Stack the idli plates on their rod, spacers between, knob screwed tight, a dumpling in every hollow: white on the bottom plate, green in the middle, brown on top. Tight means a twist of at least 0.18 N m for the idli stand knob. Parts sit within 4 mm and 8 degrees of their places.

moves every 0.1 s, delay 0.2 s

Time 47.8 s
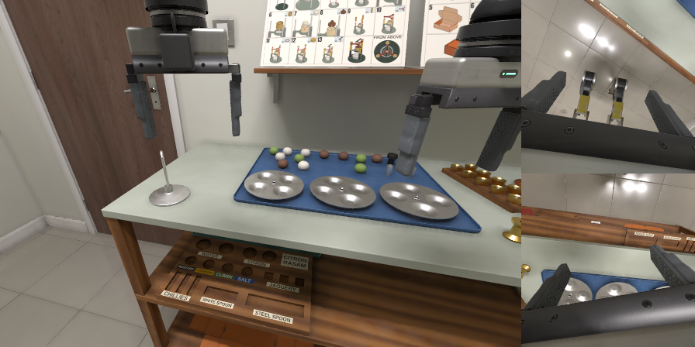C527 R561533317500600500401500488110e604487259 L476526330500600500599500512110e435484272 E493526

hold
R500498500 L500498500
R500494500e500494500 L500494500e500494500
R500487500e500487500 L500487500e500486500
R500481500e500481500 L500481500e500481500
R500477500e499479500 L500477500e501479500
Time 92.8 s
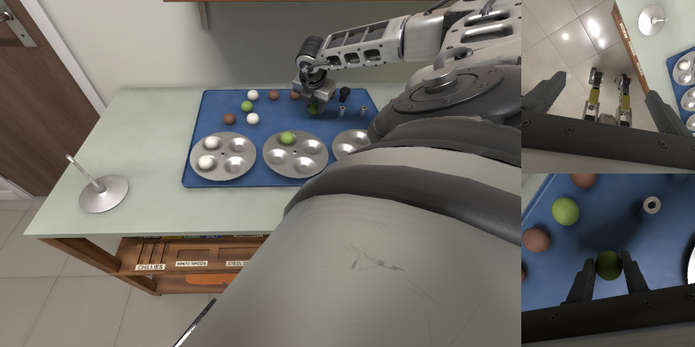C553 R543610400526591534580500440035e577531336 L402516276500600500563500578110e417474206 E449552

R494495456
R494500456e511493490
R493503457
R493505460
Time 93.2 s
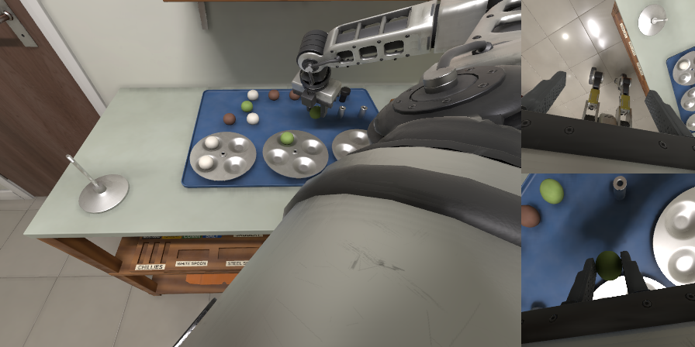C553 R541603384525591533580500440034e583524330 L402516276500600500563500578110e417474206 E449552

R496509469
R497510481500500500497
R498507491
hold
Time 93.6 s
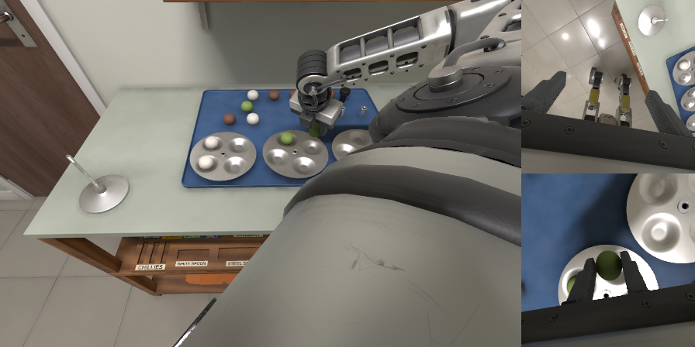C552 R538605367526591533580500440034e586523328 L402516276500600500563500578110e417474206 E449552

hold
hold
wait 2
R500508500
R500515500
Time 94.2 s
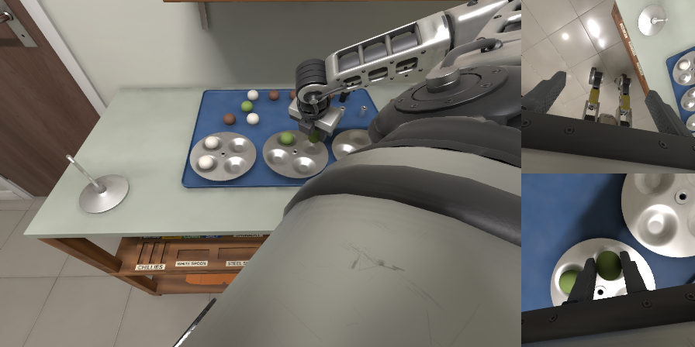C553 R538607365525591533580500440033e585523328 L402516276500600500563500578110e417474206 E449552

R500517500
R501514500
R500509500
R500505500500500500519
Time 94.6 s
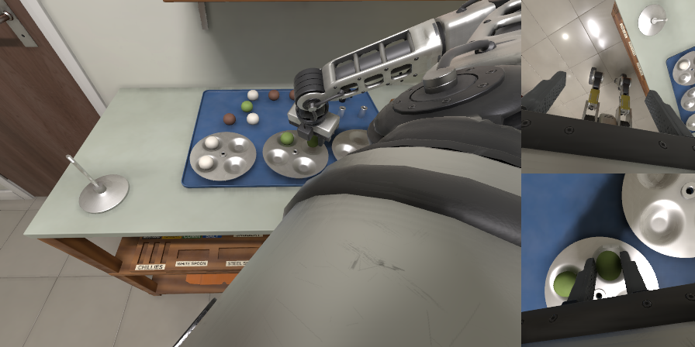C553 R538612365525591533580500440033e584525330 L402516276500600500563500578110e417474206 E449552

hold
R500501500
hold
hold
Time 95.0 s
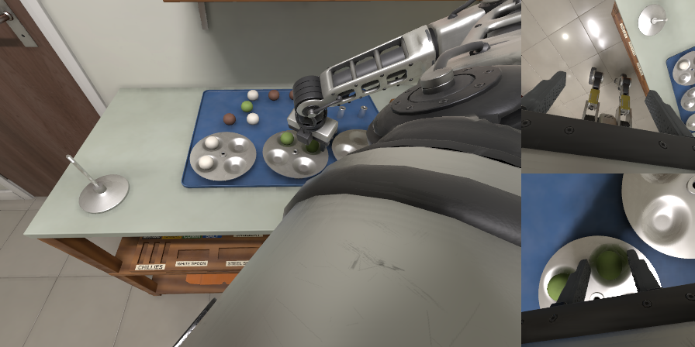C553 R538615365525591533580500440052e583526331 L402516276500600500563500578110e417474206 E449552

hold
R500489504
R499479511501500500500
R497476527502500499500
R496479543503500497500
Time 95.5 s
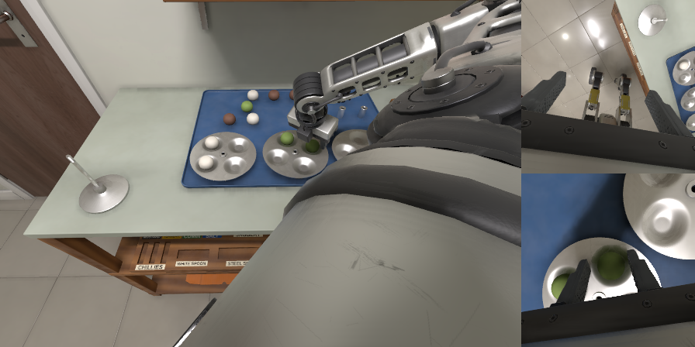C553 R538612366526591534580500440052e583525331 L402516276500600500563500578110e417474206 E449552

R494486552504500496500
R494492555505500496500
R494497556505500497500
R494499557506500497500
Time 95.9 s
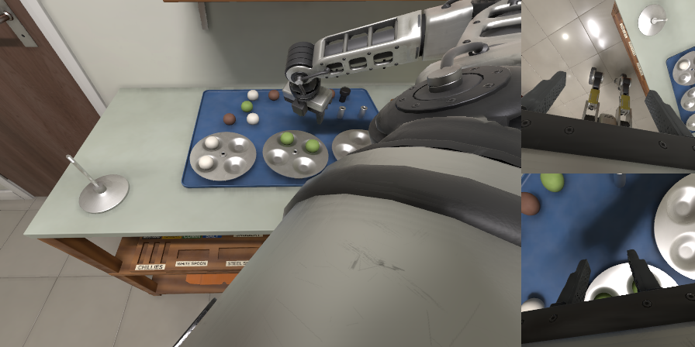C553 R536604385529588538580499439052e581527333 L402516276500600500563500578110e417474206 E449552

R494501557506500496500
R494502557506500496500
R494504555506499496500
R495507551506499496500
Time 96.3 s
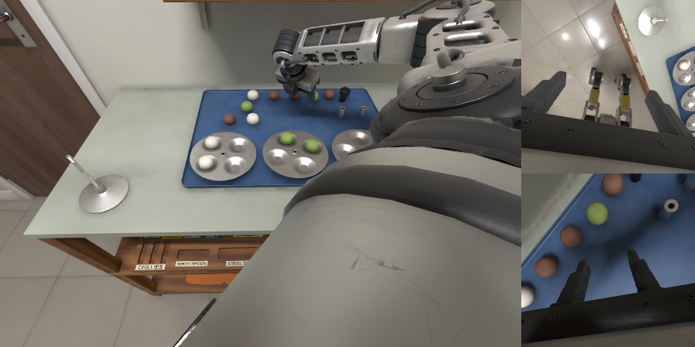C553 R533604409534583544579500439052e570536340 L402516276500600500563500578110e417474206 E449552

R495509539506500496500e465513510
R497510525505500497500
R498506513503499498500
hold
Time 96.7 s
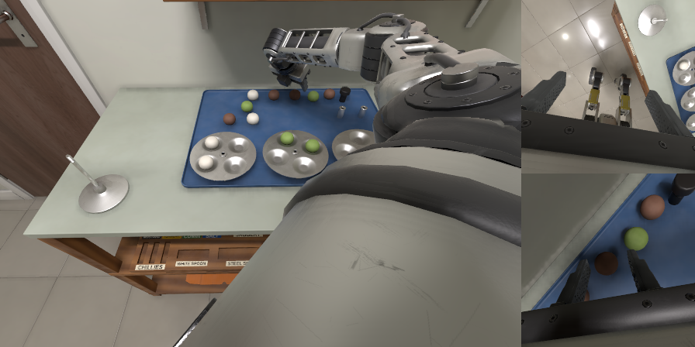C553 R531607428538578549579500439052e554543345 L402516276500600500563500578110e417474206 E449552

hold
hold
R501510500501500500497
R501518500
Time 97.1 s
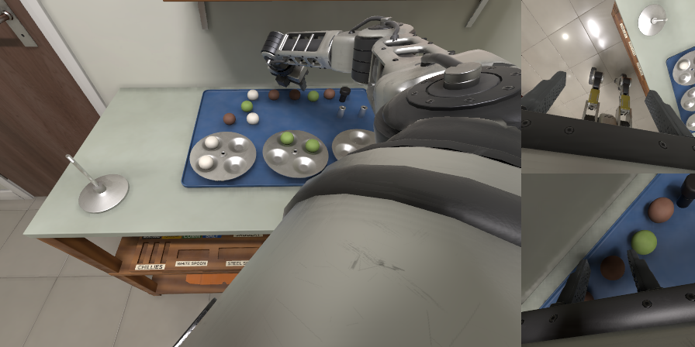C553 R531608430539577551580500440052e550545346 L402516276500600500563500578110e417474206 E449552

R501519500
R500514500500500500497
R500509500
R500505500500500500497
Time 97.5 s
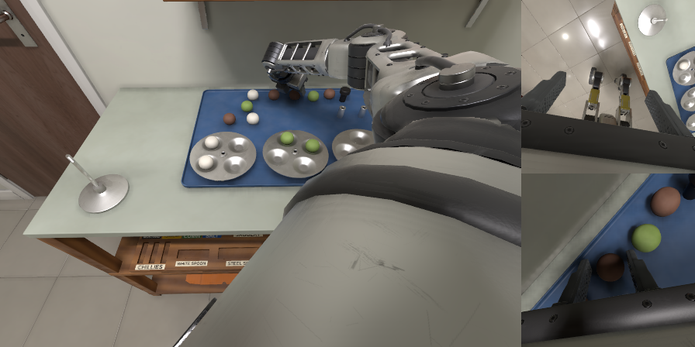C553 R532614430539576552580500440046e549547346 L402516276500600500563500578110e417474206 E449552

hold
hold
R500500500500500500497
hold
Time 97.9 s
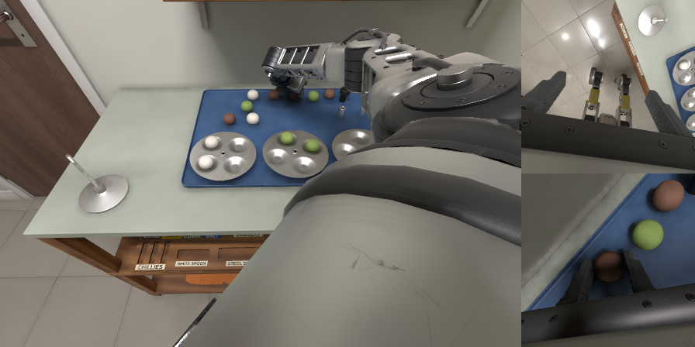C553 R532616430539576551580500439043e548548346 L402516276500600500563500578110e417474206 E449552

R500500500500500500497
hold
hold
R500500500500500500497
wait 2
R501489498500500500497
R504478494500501500500
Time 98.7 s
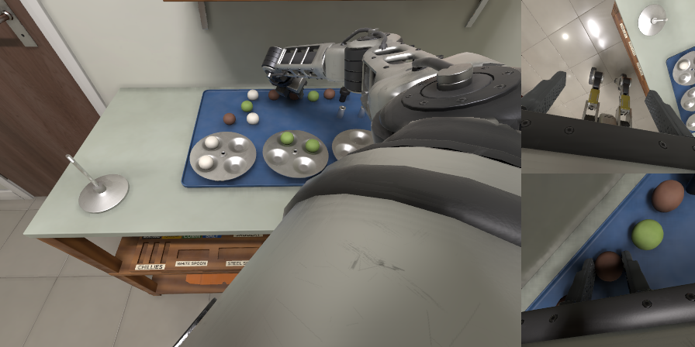C553 R532616430539576552580500439037e548548346 L402516276500600500563500578110e417474206 E449552

R514471483500505501500
R523471471500510501500
R530478463500514500497
R534487458500515500500
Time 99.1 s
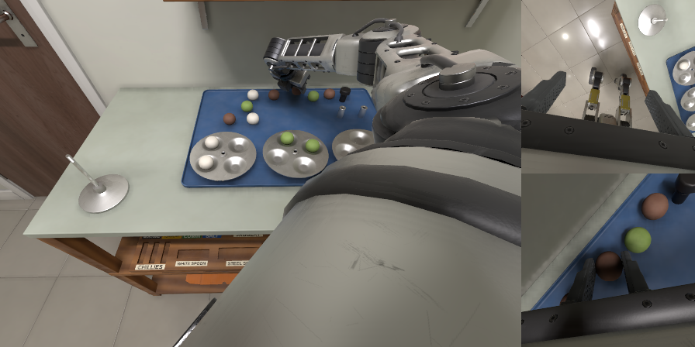C553 R534608426540576550578501437035e555544345 L402516276500600500563500578110e417474206 E449552

R535493455499516500500
R536496454499517500500
R535499454500517500500
R535501454500518500500
